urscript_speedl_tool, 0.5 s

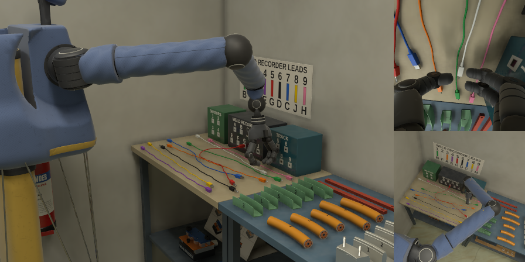R 271 697 2001, 9 98 -18, 85 2 53, 24, tips 0 -24 159, 15 22 160, -15 22 160. Base. Camera 739, 0 26 97, 100 2 0

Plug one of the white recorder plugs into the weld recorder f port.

speedl(in_tool([0.011, 0.008, 0.041, 0.02, 0.00, 0.08]), a=5)
rq_move(215)
set_thumb([0.000, 0.000, 0.000])
set_index([0.000, 0.000, 0.000])
set_middle([0.000, 0.000, 0.000])
set_base([0.000, 0.000, 0.000])
